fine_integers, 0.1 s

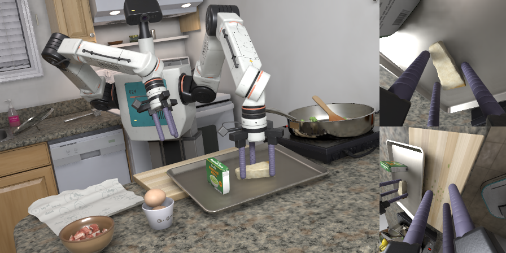R 507 240 128, 32 30 -90, 28 -94 -22, 40. L 611 524 39, -3 -7 -100, -94 -34 5, 76. Camera 1677 731 424, -92 -33 -21, -31 94 -13
50729,23997,12838,-28019,-3387,-5282,3961,61077,52417,3865,25124,-17682,242,7584

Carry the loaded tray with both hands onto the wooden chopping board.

50851,24320,12735,-28012,-3383,-5280,3961,61080,52477,4194,25130,-17680,263,7584
